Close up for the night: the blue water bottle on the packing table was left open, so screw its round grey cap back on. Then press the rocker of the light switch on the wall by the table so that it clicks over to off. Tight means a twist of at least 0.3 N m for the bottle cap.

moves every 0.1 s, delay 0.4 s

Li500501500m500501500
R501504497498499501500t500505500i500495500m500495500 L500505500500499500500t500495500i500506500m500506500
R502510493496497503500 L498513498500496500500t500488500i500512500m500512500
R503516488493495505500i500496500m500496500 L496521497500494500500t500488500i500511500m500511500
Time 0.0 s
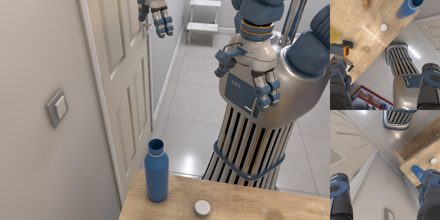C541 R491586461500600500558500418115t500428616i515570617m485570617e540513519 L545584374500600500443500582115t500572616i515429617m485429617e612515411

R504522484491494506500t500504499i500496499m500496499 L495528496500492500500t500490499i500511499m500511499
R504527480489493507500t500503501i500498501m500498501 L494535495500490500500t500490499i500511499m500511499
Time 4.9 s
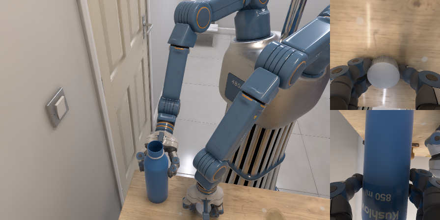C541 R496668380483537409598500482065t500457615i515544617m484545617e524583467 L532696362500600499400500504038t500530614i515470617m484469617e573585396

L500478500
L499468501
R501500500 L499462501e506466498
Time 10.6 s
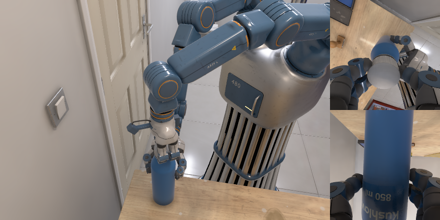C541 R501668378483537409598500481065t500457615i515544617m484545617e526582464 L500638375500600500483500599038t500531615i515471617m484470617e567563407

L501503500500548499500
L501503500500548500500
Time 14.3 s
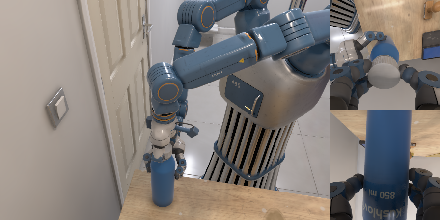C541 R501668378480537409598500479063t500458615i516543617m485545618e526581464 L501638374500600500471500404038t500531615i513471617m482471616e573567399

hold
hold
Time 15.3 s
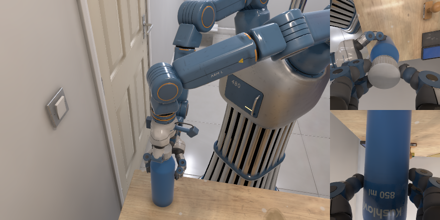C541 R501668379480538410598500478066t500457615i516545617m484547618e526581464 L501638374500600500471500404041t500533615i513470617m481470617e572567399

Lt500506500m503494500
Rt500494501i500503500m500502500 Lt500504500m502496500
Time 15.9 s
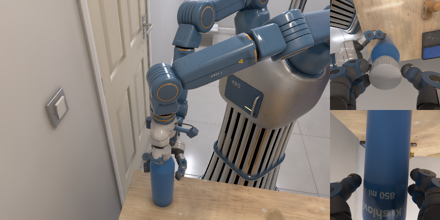C541 R501668378480537409598500479079t500449615i515550617m484552617e526581464 L501639374500600500470500404052t500539615i514464617m484463617e572568399

R507487531 L500470502
R507484535498503499500 L501466501
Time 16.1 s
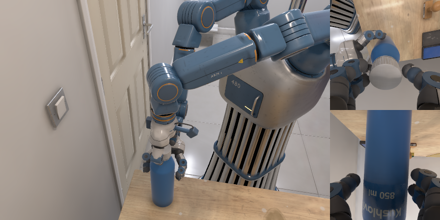C541 R501668379480538409598500479080t500448616i515550617m484551617e526580464 L501638374500600500470500404054t500539615i515463617m484462617e573567399

R505483534495509498500 L501467500
R499482529493514496500 L501472500
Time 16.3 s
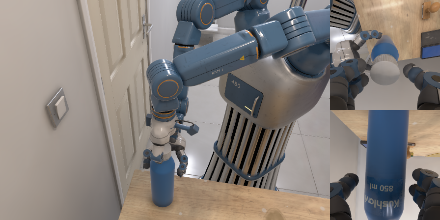C541 R502666384480537409598500479091t500442616i515556617m484556618e525576466 L501633374500600500470500404059t500542615i515460617m485460617e573565399

R490479522493515496500 L500479500
R481477515492515496500t500505500i500495500m501495500 L500486500
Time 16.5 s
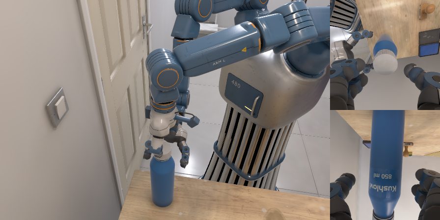C541 R503663392479537409597499477096t500440616i515559617m484559618e523571469 L501626374500600500470500404061t500542615i515459617m485459617e573561400

R474478507492516495500t500511500i500489500m501490500
R471479500492516496500t500512500i500488500m500488500
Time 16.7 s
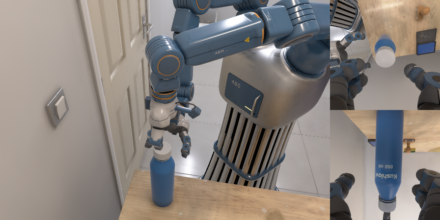C541 R503659399470533410594495467097t500439616i515559617m484559617e522567471 L501619374500600500470500404061t500542615i515459617m485459617e574559401

R470479497492516496500t500512500i500488500m500488500
R470479497493516496500t500512500i500488500m500488500
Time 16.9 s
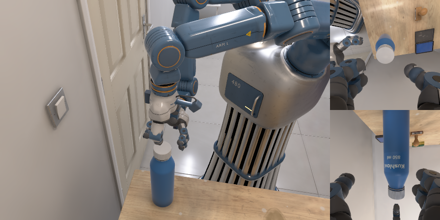C541 R499654402461529413589490456096t500440616i515558617m484558617e521564473 L501616374500600500470500404061t500543615i515459617m485459617e573558402

R471480498493515496500t500512500i500488500m500488500
R471480498492515496500t500512500i500488500m500488500
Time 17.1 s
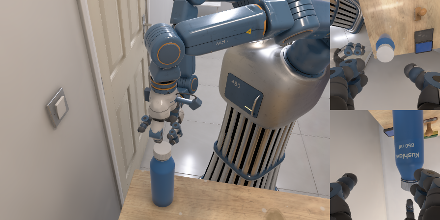C541 R493649402451525417583484446082t500447616i515551617m485552617e520563475 L501616374500600500470500404061t500543615i515459617m485459617e573558402

R470479498492516496500t500512500i500488500m500488500
R470479497493516496500t500512500i500488500m500488500
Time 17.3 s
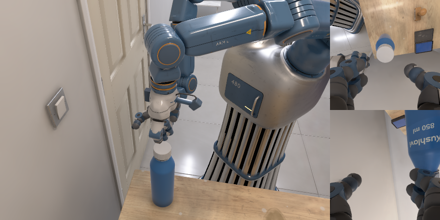C541 R486644401442523422575478438069t500453616i515545617m485545617e520561475 L501616374500600500470500404061t500543615i515459617m485459617e573558402

R471479497493515496500t500513500i500488500m500487500e500498501
R471480498492515496500t500513500i500488500m500487500e499501501
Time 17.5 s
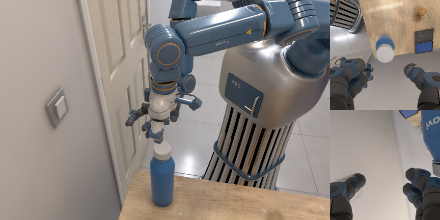C541 R479640401434520428566471431056t500460616i515539617m485539618e520561476 L501616374500600500470500404061t500543615i515459617m485459617e573558402

R470480498492516496500t500503499i500497499m500497499
R471480498493516495500t500510495i500491496m500491496
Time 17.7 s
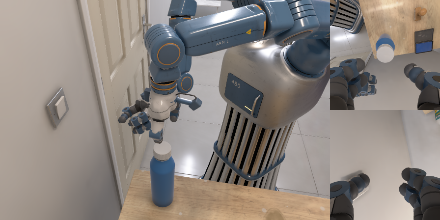C541 R472635400426519436556465425043t500467616i515532618m485533618e521560475 L501616374500600500470500404061t500543615i515459617m485459617e573558402

R470480498493515495500t500504500i500496500m500495500
R469482499492515496500t500506498i500496499m500495499
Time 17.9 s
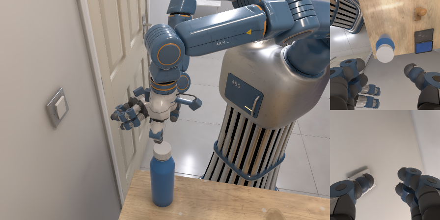C541 R465631399419518444546459421029t500474616i515526618m485526618e520560476 L501616374500600500470500404061t500543615i515459617m485459617e573558402

R468486501492516496500t500511494i500491496m500491496
R468490503493515496500t500499501i500498501m500499501
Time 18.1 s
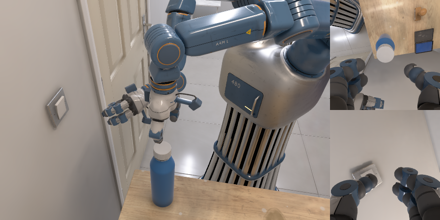C541 R459627399414518453534453419024t500477615i515523617m485523617e521560475 L501616374500600500470500404061t500543615i515459617m485459617e573558402

R472493503494512497500t500503499i500497499m500497499
R476495504496509498500t500494504i500504503m500503503
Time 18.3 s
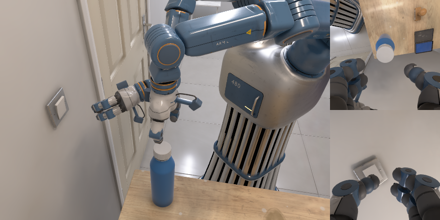C541 R451623398409518462523447418017t500481615i515520617m485520617e521562473 L501616374500600500470500404061t500543615i515459617m485459617e573558402

R480497505t500500501i500499500m500499500
R486499505t500496502i500501501m500502501
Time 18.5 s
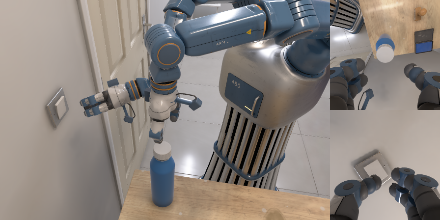C541 R444620398406520472511442419008t500485612i515516615m485516615e522566471 L501616374500600500470500404061t500543615i515459617m485459617e573558402

hold
Ri500501501
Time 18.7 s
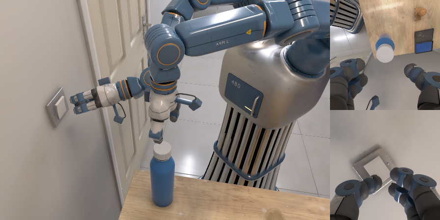C541 R438620399405521479504439421010t500484614i515517616m485517616e522570470 L501616374500600500470500404061t500543615i515459617m485459617e573558402

hold
hold
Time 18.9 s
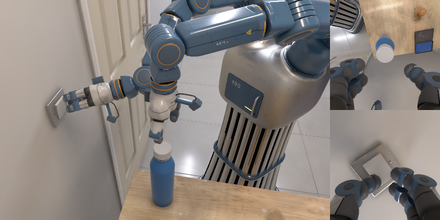C541 R435619400404521479504439421012t500482615i515518616m485517617e521572470 L501616374500600500470500404061t500543615i515459617m485459617e573558402

R500499500
hold
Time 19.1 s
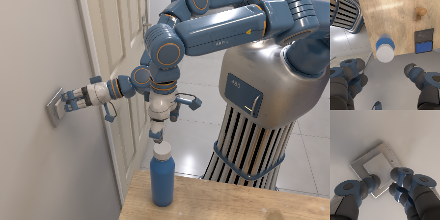C541 R434620400404521479504439421015t500481615i515518617m485518617e521572470 L501616374500600500470500404061t500543615i515459617m485459617e573558402

L501499501
hold
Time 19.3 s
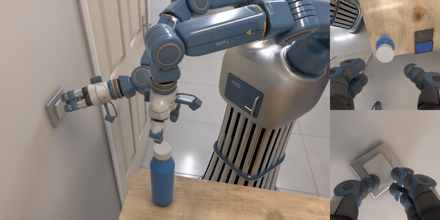C541 R435619400404521479504439421016t500480615i515519617m485518617e521572470 L501616374500600500470500404061t500543615i515459617m485459617e573558402

hold
hold
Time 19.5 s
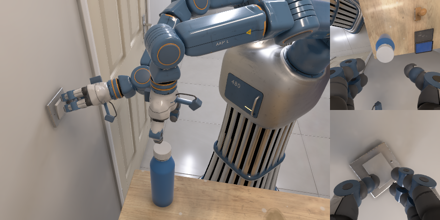C541 R434619400404521479504439421016t500480615i515519617m485518617e521572470 L501616374500600500470500404061t500543615i515459617m485459617e573558402

L500499501
Rt500504500i499500501m500501501
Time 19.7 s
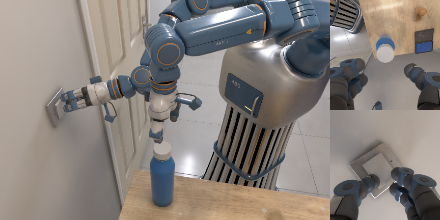C541 R434619400404521479504439421016t500480615i515519617m485518617e521572470 L501616374500600500470500404061t500543615i515459617m485459617e574558402

Rt500515498i498502504m500500503
Rt500524494i498503505m500504506
Rt500525491i498504505m499509506
Ri498502503m499503504
Ri499499501
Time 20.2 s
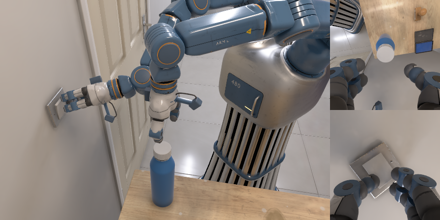C541 R434619400404521479504439421015t500482616i515519618m485519618e521572470 L501616374500600500470500404061t500543615i515459617m485459617e573558402

Rt500505497m500497500
Rt500502500i500497498m500496498
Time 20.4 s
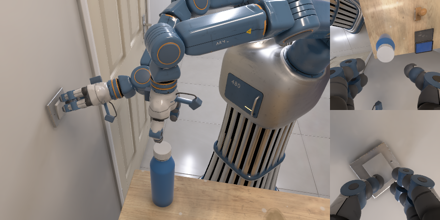C541 R434619400404521479504439421004t500495614i514522622m485522622e521572470 L501616374500600500470500404061t500543615i515459617m485459617e573558402

Rt500499502i501499492m500497492
Rt500494505i502503481m501501481
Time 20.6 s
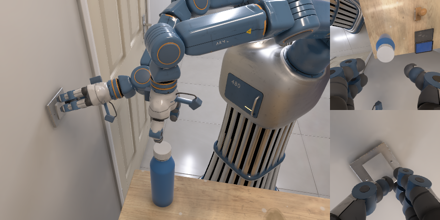C541 R434619400404521479504439421000t500506609i513524624m484526625e521572470 L501616374500600500470500404061t500543615i515459617m485459617e573558402

Rt500491506i502505475m501507475
Ri501509479m501509478
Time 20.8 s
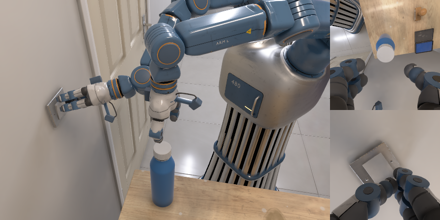C541 R434619400404521479504439421000t500508607i513522624m484524624e521572470 L501616374500600500470500404061t500543615i515459617m485459617e573558402

hold
Rm500503494
